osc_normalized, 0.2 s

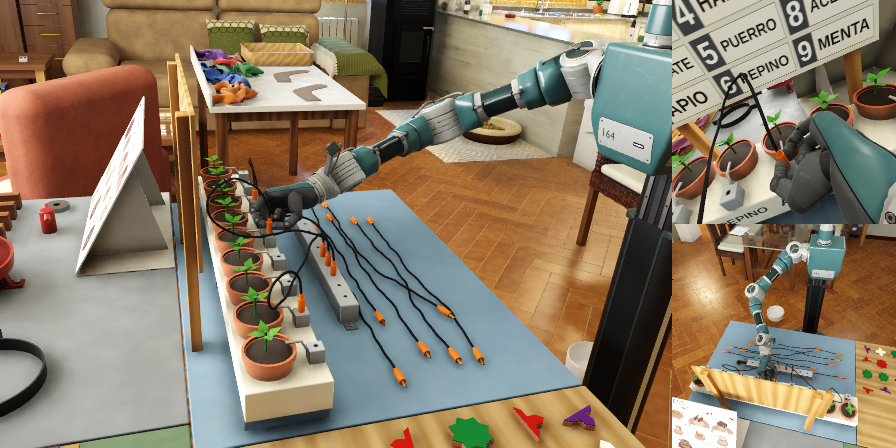R 758 -170 911, 51 70 -50, 83 -54 9, 1, tips 20 35 106, 19 57 107, 6 45 63, -10 43 55, -22 42 51. Base. Camera 998 841 1414, -32 -85 -42, -94 33 5

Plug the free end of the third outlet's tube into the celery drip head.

[-0.006, 0.008, -0.035, 0.006, -0.005, -0.028, 1.00, 0.000, 0.000, 0.000, 0.000, 0.000, 0.000, 0.000, 0.000, 0.000, 0.000, 0.000, 0.000, 0.000, 0.000, 0.000, 0.000, 0.000, 0.000]
